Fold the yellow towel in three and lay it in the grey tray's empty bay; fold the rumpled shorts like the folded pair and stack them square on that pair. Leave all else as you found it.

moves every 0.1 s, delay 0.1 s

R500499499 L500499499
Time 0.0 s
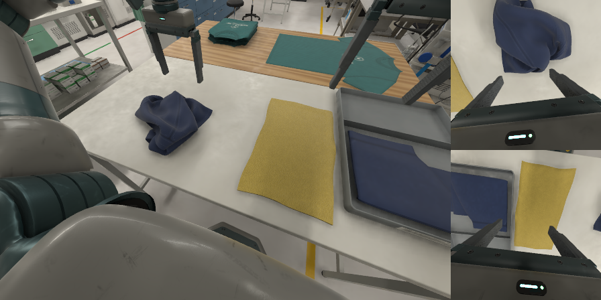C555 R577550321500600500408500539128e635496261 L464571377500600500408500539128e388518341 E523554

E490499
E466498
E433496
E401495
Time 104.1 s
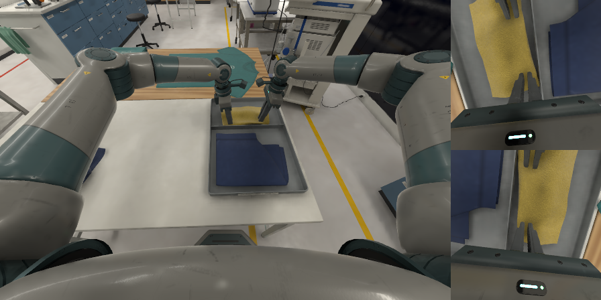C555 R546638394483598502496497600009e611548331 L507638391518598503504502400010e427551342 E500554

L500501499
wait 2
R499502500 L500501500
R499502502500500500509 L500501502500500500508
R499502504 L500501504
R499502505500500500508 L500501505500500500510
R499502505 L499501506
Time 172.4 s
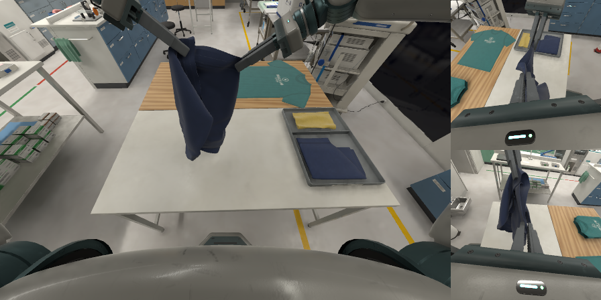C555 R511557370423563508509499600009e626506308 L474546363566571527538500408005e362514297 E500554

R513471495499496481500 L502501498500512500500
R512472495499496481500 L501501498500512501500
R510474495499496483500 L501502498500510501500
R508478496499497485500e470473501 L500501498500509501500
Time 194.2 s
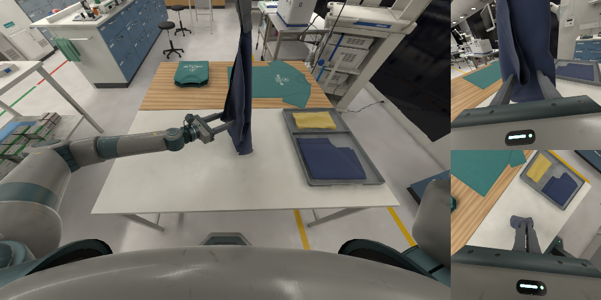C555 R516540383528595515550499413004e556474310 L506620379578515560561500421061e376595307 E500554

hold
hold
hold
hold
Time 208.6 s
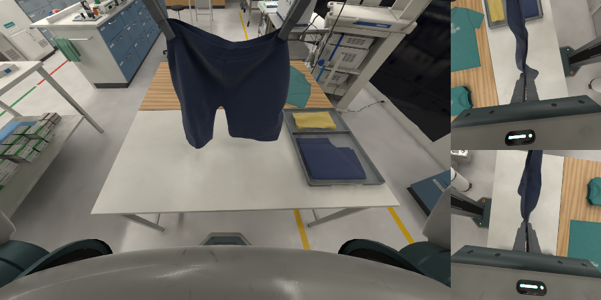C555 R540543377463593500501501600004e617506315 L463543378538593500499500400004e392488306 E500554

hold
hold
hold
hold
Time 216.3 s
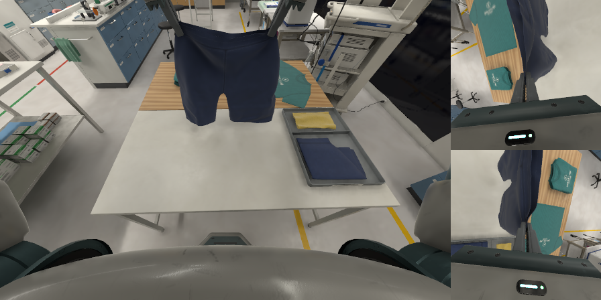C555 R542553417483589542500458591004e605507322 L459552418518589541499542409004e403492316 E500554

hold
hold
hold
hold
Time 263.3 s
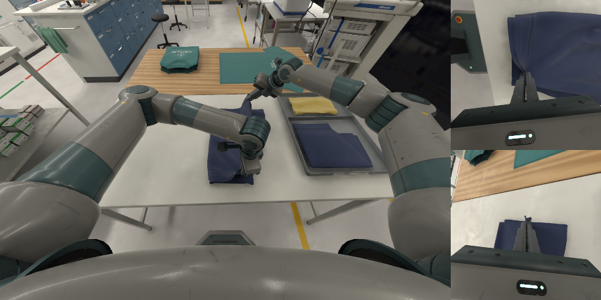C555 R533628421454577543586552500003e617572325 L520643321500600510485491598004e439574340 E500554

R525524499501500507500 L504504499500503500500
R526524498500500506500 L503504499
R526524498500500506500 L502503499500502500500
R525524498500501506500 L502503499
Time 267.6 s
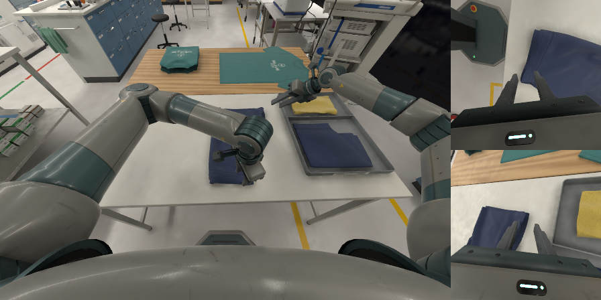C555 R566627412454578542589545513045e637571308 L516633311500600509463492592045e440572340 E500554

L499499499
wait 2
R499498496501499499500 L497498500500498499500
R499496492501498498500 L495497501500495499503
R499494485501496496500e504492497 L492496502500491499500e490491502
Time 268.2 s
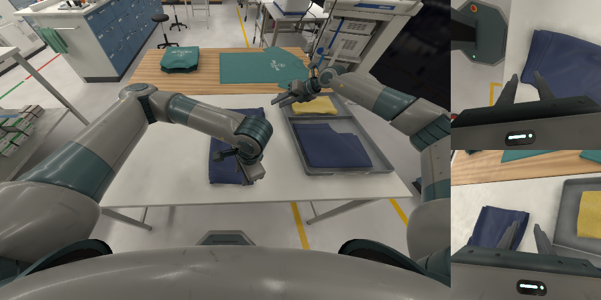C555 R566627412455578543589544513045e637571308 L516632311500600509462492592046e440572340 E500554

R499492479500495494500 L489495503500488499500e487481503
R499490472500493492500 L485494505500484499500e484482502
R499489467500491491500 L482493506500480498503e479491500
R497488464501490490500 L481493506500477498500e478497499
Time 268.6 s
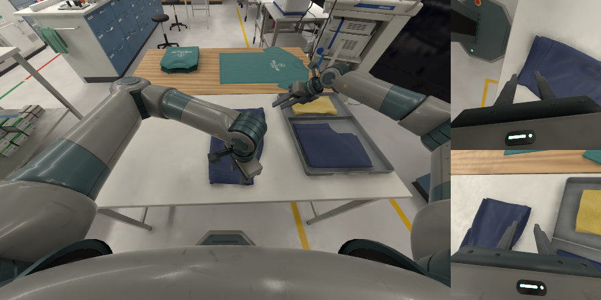C555 R566625403458582540591536521045e641567305 L511631313500600509445493583051e434567341 E500554

R496489462501489490503 L481493506500476498500
R496491462500489490500 L481493505500476498500
R496491462500489490500 L482494505500477498503
R496493463500489489500 L482495505500477498500
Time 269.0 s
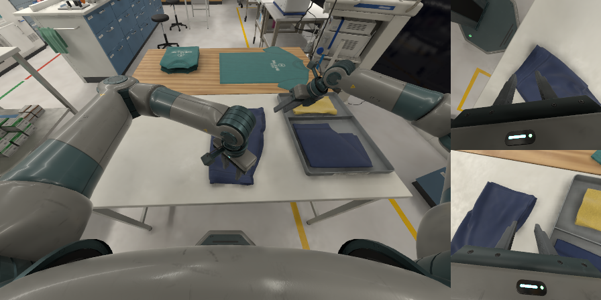C555 R566622392463585536591527531048e644564302 L506629315500600509426494567054e429567341 E500554

R495494463500489489500 L483496505500477498500
R495495463500489489500 L484497504500476498500
R495497462500489490500 L485498503500476498500
R494498462500489491500 L485498503500477497500
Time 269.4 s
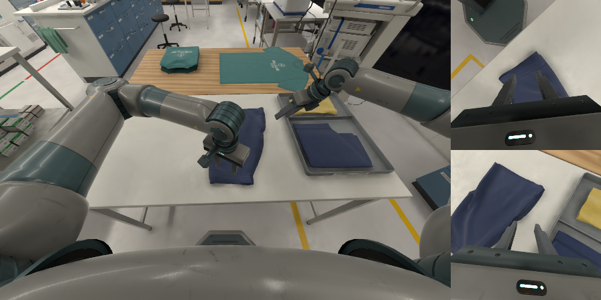C555 R564620380470590533589515543048e646561300 L501628317500600509410496544054e422567340 E500554

R492500462500488492500 L486499503500477497503
R490500461499488493500e503494497 L485500503500477496500
R488501460499488493500 L485500502500477496500
R486502460498488493500 L485501502500477496500
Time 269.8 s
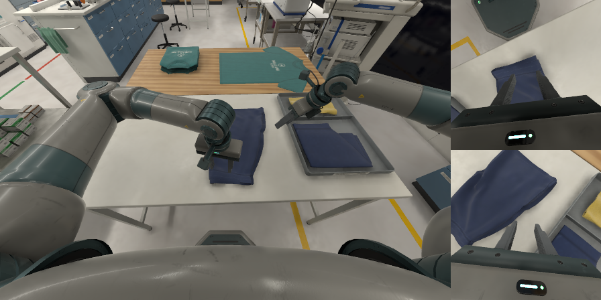C555 R561620365475592528583505556048e648559297 L495628318502600509401501515057e414570337 E500554

R484503460498488493500 L486501501500477496500
R482503460498488493500 L487501502500477496500
R481504461498488493500 L487501502500477496500
R481505461499488493500 L488502502499477496500
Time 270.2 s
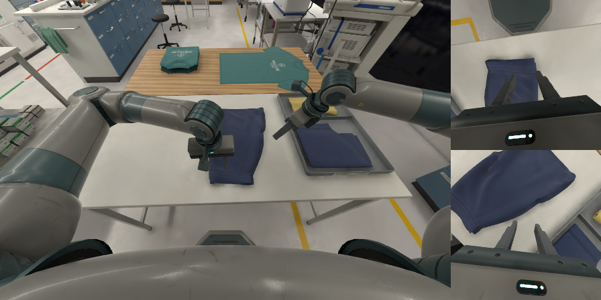C555 R557622354478595524575501566048e647559299 L492628319504599509401505491057e409572336 E500554

R480505463499488493500e488498516 L489503501499477496500
R480505464499488493500 L491503501499477496500
R480505466498488493500 L493502500500476496500
R480505468498488494500 L495503500500476496500
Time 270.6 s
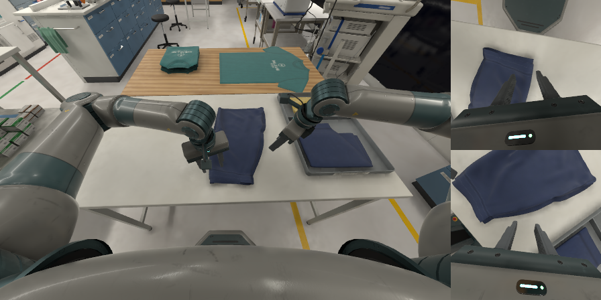C555 R551623341483596521565495576048e644558303 L488629320506599510407509464057e404574333 E500554

R480506471498488494500 L497503499499477497500
R479507473498489495500 L499504499498477497500
R478509474498489495500 L500505498498477497500
R478511475498489495500 L500507498498477497500
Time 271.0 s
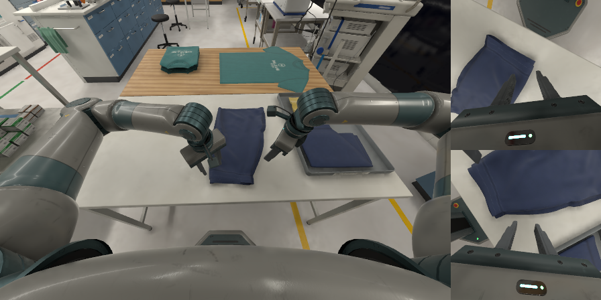C555 R543626331488598516552493585048e635560312 L488631320507599510424512437057e402579331 E500554

R478512476498489496500 L501507497498477497500
R477513476498489496500 L501508496498477497500e498507497
R477515477498489496500 L502509496498477497500e498499499
R476516479499490496500 L503510496498477497500e498500499
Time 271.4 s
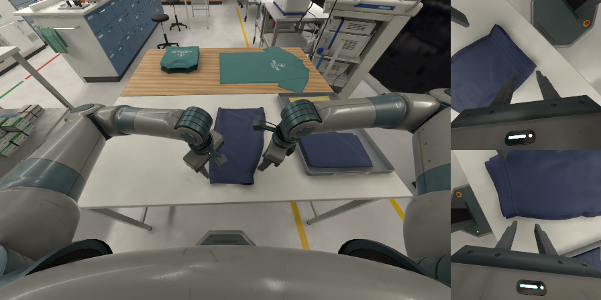C555 R535631323491599513540492591048e626563320 L488634319508599510444512418057e402582330 E500554

R476517481499490496500 L504510496498477496500e500504498
R478515483499491496500 L504510495498480497500e501511497
R481513487499492497500 L504508496498483497500
R486509490499494498500 L503506496499487498500
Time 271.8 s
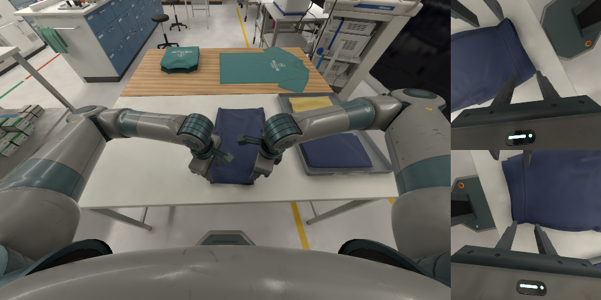C555 R529636318494599511531492595048e617567326 L489637318509599509464512407057e402583330 E500554

R490507493499496499500 L503504497499491499500
hold
R498501498500499499500 L501500499500498500500
hold
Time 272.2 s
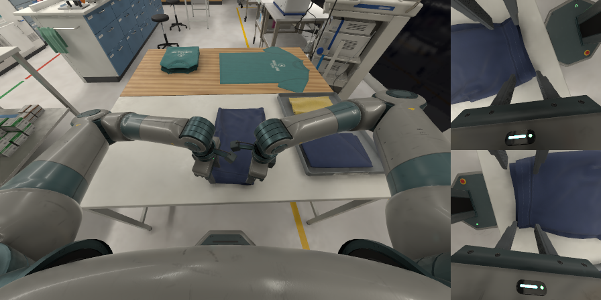C555 R526639316495599510526492596048e611569329 L490639318509599509474511404057e403586329 E500554

R499499499
hold
hold
hold
L500500499
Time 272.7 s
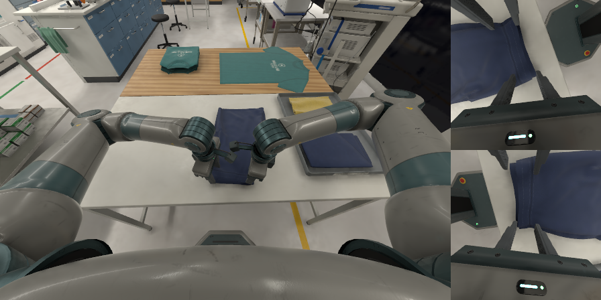C555 R526639316495599510526492596048e610569329 L490639318509599509474511404057e403586329 E500554

R501500499 L501500499
hold
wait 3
R499502498 L500501498
R499505496 L500504498
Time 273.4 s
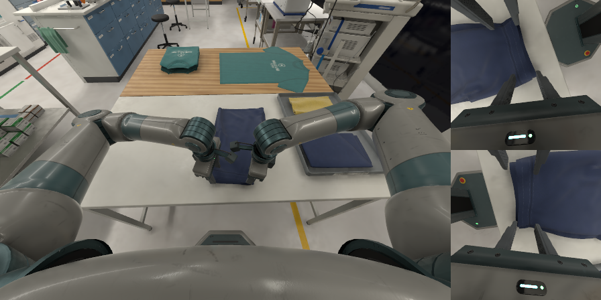C555 R526639316495599510526492596048e611569329 L491639318509599509474511404057e404586329 E500554

R498510494 L500509496500500499500
R498513493e499508500 L499513496
R498516494 L499516496
R499516496 L499516497
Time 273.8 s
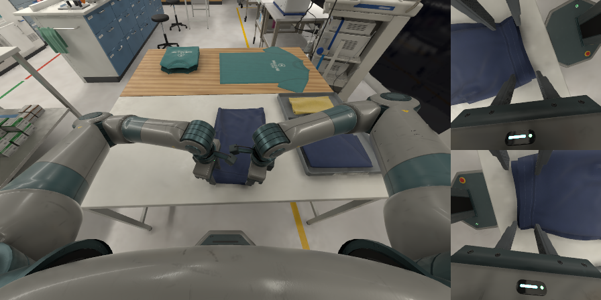C555 R525642314495599510526492596048e610572329 L491642317510599509474511404057e403589328 E500554

R500514497 L500514498
R500511498 L500510499
L500505499
hold
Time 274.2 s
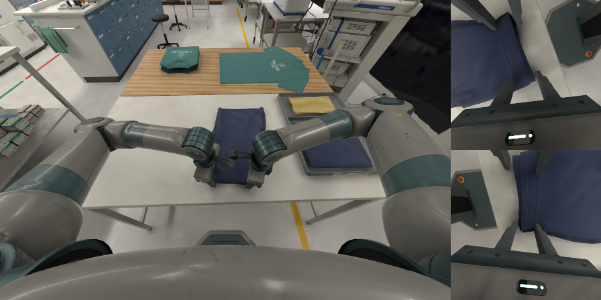C555 R525647314495599510526492596048e610575328 L490647316510599509474511404057e402592327 E500554

hold
hold
R500500499 L500500499
R500501499 L500501499
hold
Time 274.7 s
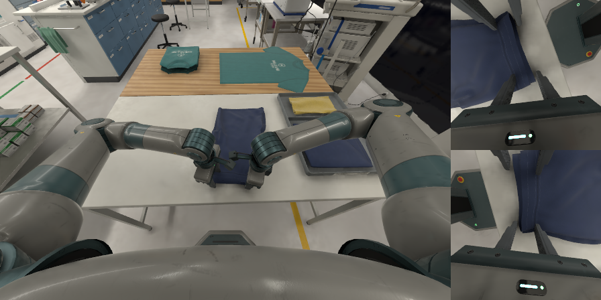C555 R525648314495599510526492596048e610576328 L490647316510599509474511404057e402592326 E500554

R500502499
R499502499 L500500499
R499502499 L500501499
R499502500
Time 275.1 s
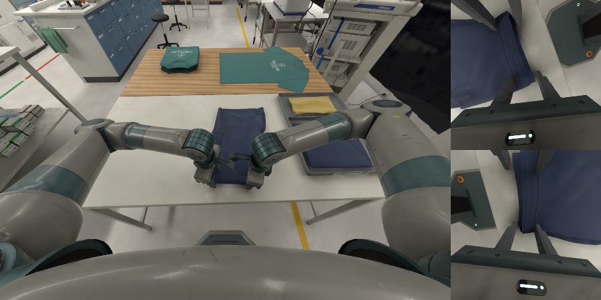C555 R525649314495599510526492596048e610576328 L490648316510599509474511404057e402592326 E500554

R500502500 L500502499
R500502500
hold
hold
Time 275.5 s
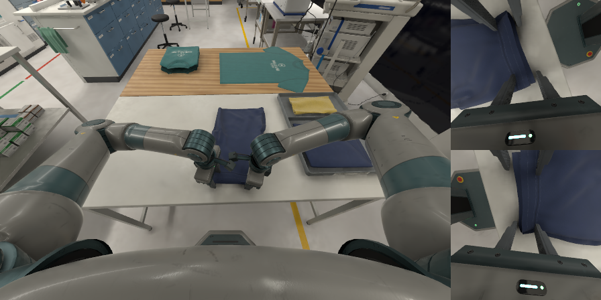C555 R525649314495599510526492596048e610577328 L491648316510599509474511404057e402593326 E500554

R500501499500500500494 L500500499500500500492
hold
hold
R500501499 L500500499
R500502499500500500492 L500500499500500500490
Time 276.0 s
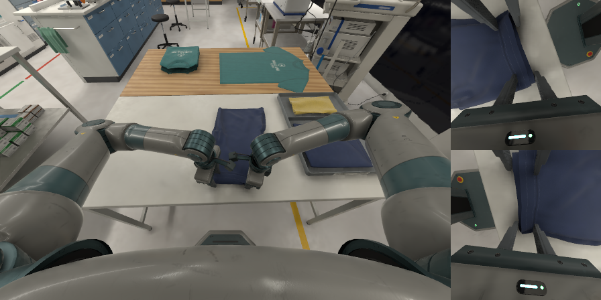C555 R525649314495599510526492596042e610577328 L491649316510599509474511404049e402593326 E500554

L501501499500500500490
L501501499500500500503
R500501499499500500500 L500501499
R500501499499500500495 L500501500500500500490
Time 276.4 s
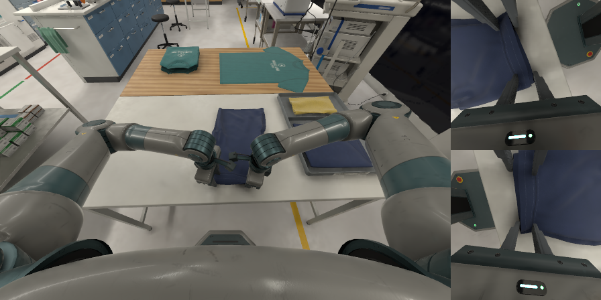C555 R525649314495599510526492596035e610577328 L491649316510599509474511404042e402593326 E500554

L500501500500500500490
R500502498 L500501500500500500490
hold
hold
hold
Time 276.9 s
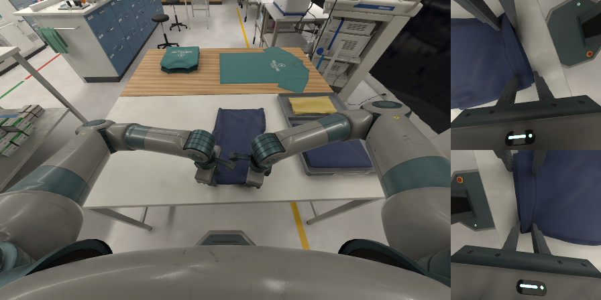C555 R525649314495599510526492596030e610577328 L491649317510599509474511404041e402593326 E500554

hold
L500501499500500500503
R500501498499500500493 L500501499500500500495
L500501499500500500490
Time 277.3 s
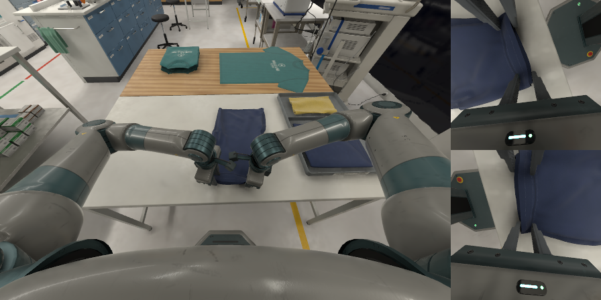C555 R525649314495599510526492596030e610577328 L491649317510599509474512404035e402593326 E500554

R500502498
L500502499500500500503
R500502498500500500494 L500502498500500500495
L500501499
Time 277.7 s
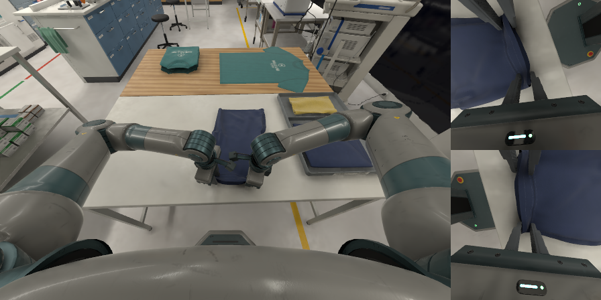C555 R525649314495599510526492596019e610577328 L491649317510599510474512404029e402593326 E500554

R500502498
hold
hold
hold
R500501498499500500492 L499501499499500500490
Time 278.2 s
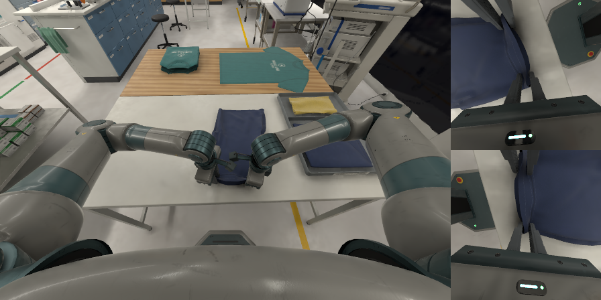C555 R525649314495599510526491596019e610577328 L491649317510599510474512404021e402593326 E500554

L499501499499500500490
L499502498
R500499499500500500500 L500499499500500500500
hold
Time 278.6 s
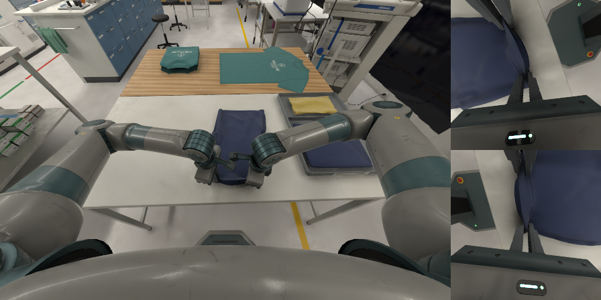C555 R525649314495599510526492596012e610577328 L491649317510599510474512404012e402593326 E500554

hold
R500500499500500500503
hold
R500500499500500500497
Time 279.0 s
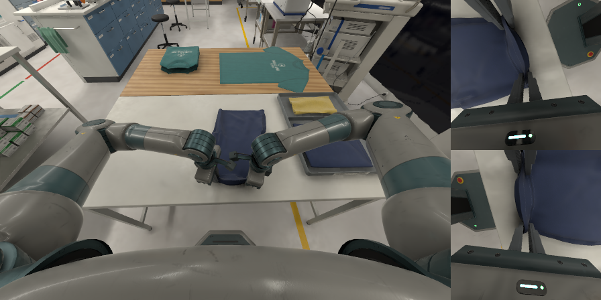C555 R525649314495599510526492596015e610577328 L491648317510599510474512404012e402593326 E500554

R500500500500500500493 L499501499500500500494
R500500499500500500494 L499501499500500500494
L499501499
hold
hold
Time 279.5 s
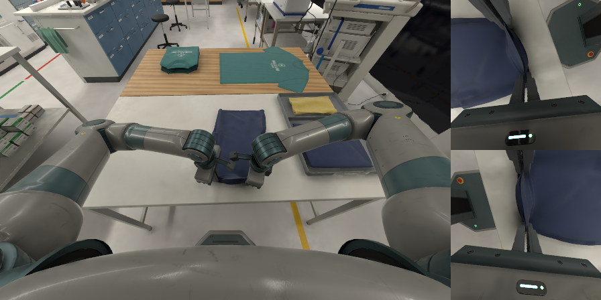C555 R525649314494599510526492596006e610577328 L491648317510599510474512404007e402593326 E500554

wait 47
R499498501 L499499501
R499494504 L499495503
R499488508 L499489507
R500482511499500499490 L499484511499500501500
R500476517 L500477517
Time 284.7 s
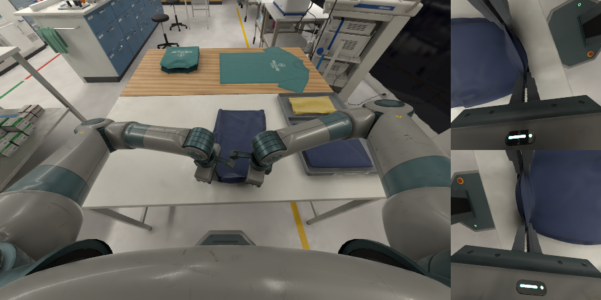C555 R525647315495599510526492596006e611575328 L491647318510599510474512404006e402592327 E500554

R500471521 L500473521
R500469524 L500470524
R500469526 L500470527
R500470528 L499470528
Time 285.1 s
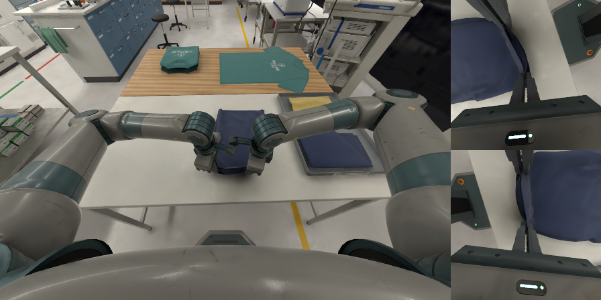C555 R525637323495599509526493596005e612566329 L491637326509599509474511404006e402583330 E500554

R500471529e504475501 L499471529
R500470529 L500471528
R500471529 L500471528
R500471529 L500472527
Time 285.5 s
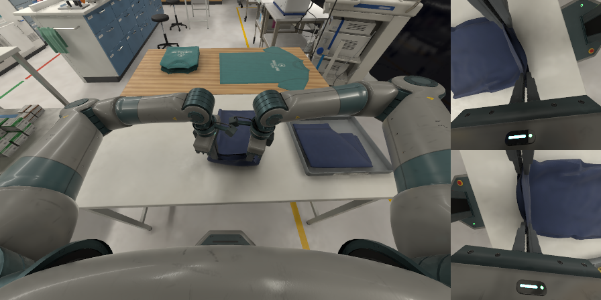C555 R525628333495600509526493596005e613558329 L491628336510599508474511404006e401576332 E500554

R500471529 L500472527
R500471528 L500473527
R500470529 L500473527
R500471529 L500474526
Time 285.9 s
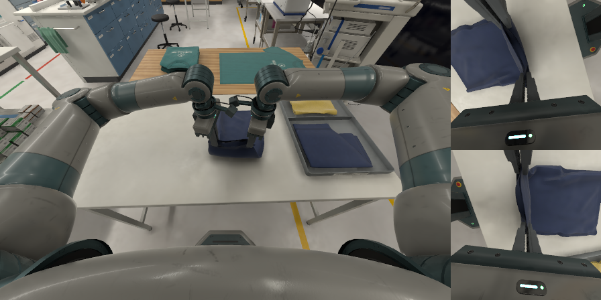C555 R525618343495600509526493596005e612552330 L491619345510599508474511404006e402569334 E500554

R500471529500500500500 L500474526500500500500
R500471529 L500474525
R500472528 L499475525500500501500
R500475525 L499478522
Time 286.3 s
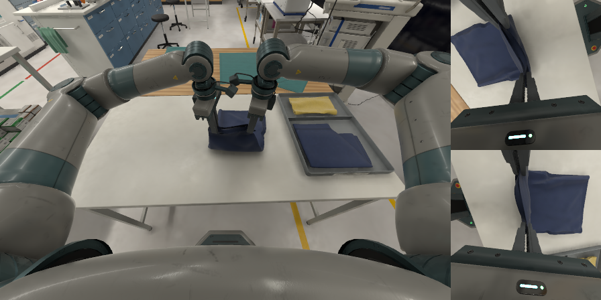C555 R525610352495600508526493596005e611547330 L491611353510599508474510404006e403564335 E500554

R500479521500500500500 L499481519
R500483516 L500486514500500500500
R500488511 L500490509
hold
